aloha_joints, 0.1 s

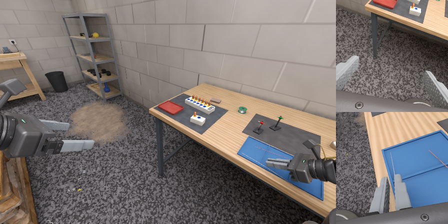R joints 81 125 -108 125 -16 10 -110, 308 -560 866, 77 24 -59, 29 -96 0, 10. L joints 109 43 -71 134 -65 -2 -45, 472 95 1102, 45 -62 -64, -82 -57 -2, 110. Torso joints 628. Base. Camera 133 -33 1345, 78 -31 -54, -37 -93 0
[1.909, 0.753, -1.240, 2.340, -1.137, -0.033, -0.791, 1.00, 1.408, 2.189, -1.876, 2.178, -0.272, 0.183, -1.918, 0.09, 0.628, 0.000, 0.000, 0.000]

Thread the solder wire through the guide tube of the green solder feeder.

[1.909, 0.753, -1.240, 2.340, -1.138, -0.033, -0.791, 1.00, 1.414, 2.172, -1.890, 2.152, -0.269, 0.209, -1.898, 0.09, 0.628, 0.000, 0.000, 0.000]
